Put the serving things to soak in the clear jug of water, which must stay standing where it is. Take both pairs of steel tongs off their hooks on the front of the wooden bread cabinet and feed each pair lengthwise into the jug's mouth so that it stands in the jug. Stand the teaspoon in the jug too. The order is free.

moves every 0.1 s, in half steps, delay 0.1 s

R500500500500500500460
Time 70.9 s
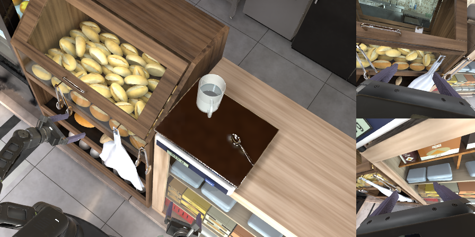C563 R529924362513561578592521468110e462854255 L414924454564556553565498424110e359853341

R500496515503498499460
R499492541506498496460
R494486566509498495500
R489482583512496492465
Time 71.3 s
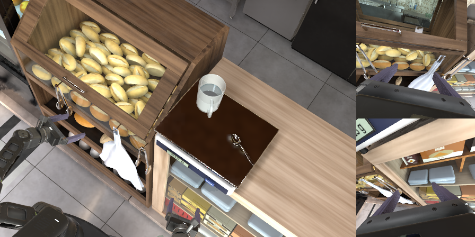C563 R528922373513557581593520471088e468852256 L414925454564556553565498424110e359853341

R479478589515498491500
R471474592518500490500
R469478574515502491500
R475486546509504495500
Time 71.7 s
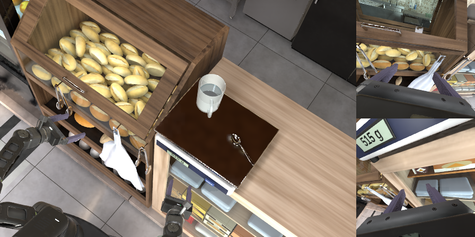C563 R523918390516548586595518473066e484852259 L414925454564556553565498424110e359853341

R481488529506504496500 L501498498
R480490524504502495500e557518495
R480490524503502497500e552516502
R481490527505502498500
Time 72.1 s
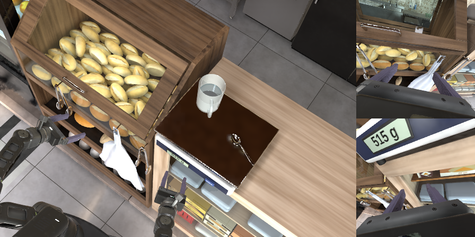C563 R518916397520545587594516471066e497855258 L414924454564556553565498424110e359853341

R467486540507504494500
R447478555510508492500
R429472560514512489500
R422472557514514489500
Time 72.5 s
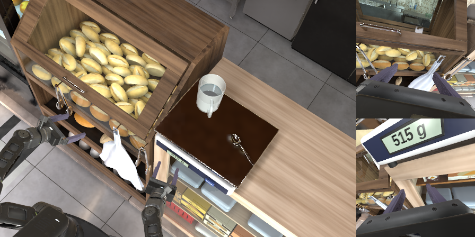C563 R508912407527538589593513466066e500852271 L414924454564556553565498424110e359854341

R419474547514516489500
R417476542515518487500
R416478535516520485500
R418478526516522483500
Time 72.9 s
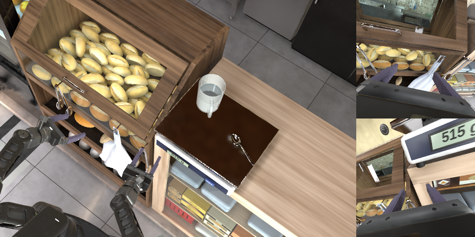C563 R490907417543525587589508454066e488845291 L414925454564556553565498424110e359854341

R428480514519520482500
R443482505520520480500
R464486497520516480500
R482490492518512480500e435510541
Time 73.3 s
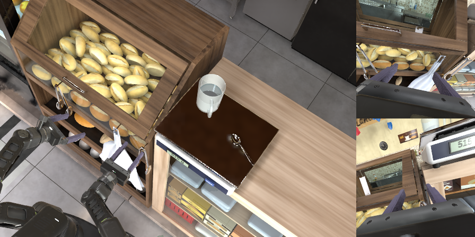C563 R476903419558503581581502442066e472846308 L414925454564556553565498424110e359854341

R498494490516510483500e444510527
R505496489513506486500e459508519
R508496493509502491500e478506510
hold
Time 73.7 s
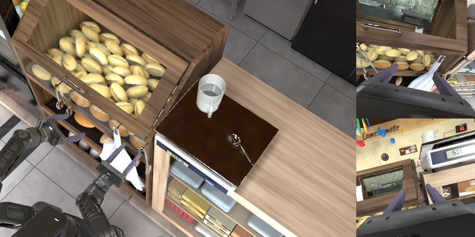C563 R476902417561492579579500439066e462847312 L414925454564556553565498424110e359853341

R503500497
hold
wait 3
R503500497
hold
